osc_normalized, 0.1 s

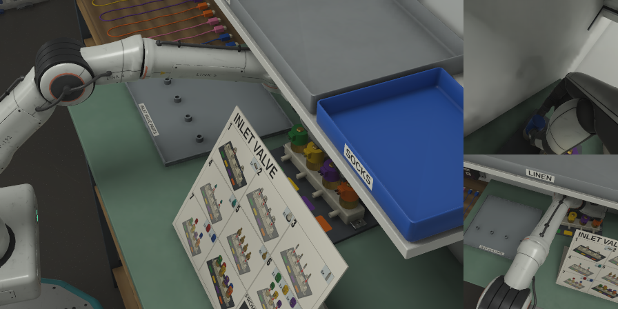R 885 -116 62, 26 -11 -96, 50 -83 23, 12, tips 22 43 176, 22 90 178, 10 62 98, -14 57 88, -30 57 79. Base. Camera 407 -1131 1130, 14 72 -68, 98 -22 -3

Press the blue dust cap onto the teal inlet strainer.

[0.000, 0.000, 0.007, 0.000, 0.000, 0.000, 0.99, 0.000, 0.000, 0.000, 0.000, 0.000, 0.000, 0.001, 0.000, -0.013, 0.000, 0.003, -0.008, -0.005, 0.004, -0.011, 0.000, 0.000, 0.000]
